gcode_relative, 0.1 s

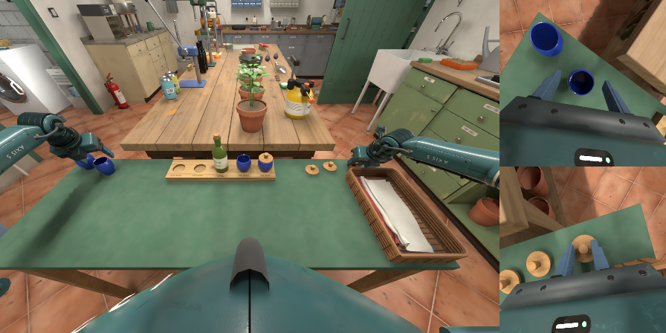R 603 -431 829, 49 -4 -87, -8 -100 0, 30. L 579 573 879, 40 15 -91, 37 -93 1, 78. Base. Head 0 45. Camera 111 0 1298, 71 0 -71, 0 -100 0

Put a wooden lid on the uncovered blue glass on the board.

T1 G91 G1 X0.0 Y0.0 Z0.0 A0.0 B0.0 C0.0 S27.4
T2 G91 G1 X0.1 Y0.0 Z-4.3
